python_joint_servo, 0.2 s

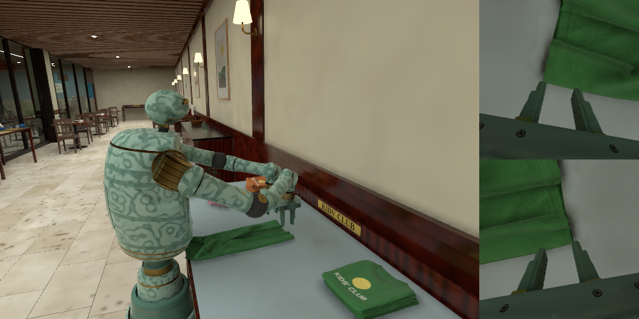R joints 65 7 -54 61 88 -120 -8, 574 -85 79, 0 0 -100, 100 0 0, 37. L joints 77 9 -80 59 101 -103 -8, 571 65 75, 0 1 -100, -100 -1 0, 38. Torso joints 324. Base. Camera -28 -1114 659, 34 91 -23, 94 -35 -3
right.servo_j([1.137, 0.121, -0.947, 1.069, 1.529, -2.102, -0.138])
right.gripper.move(0.037)
left.servo_j([1.344, 0.155, -1.393, 1.026, 1.762, -1.802, -0.144])
left.gripper.move(0.038)
torso.move(0.324)
base.move(0.000, 0.000, 0.000)

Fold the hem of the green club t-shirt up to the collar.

right.servo_j([1.135, 0.100, -0.946, 1.007, 1.499, -2.058, -0.191])
left.servo_j([1.331, 0.118, -1.386, 0.950, 1.743, -1.775, -0.212])
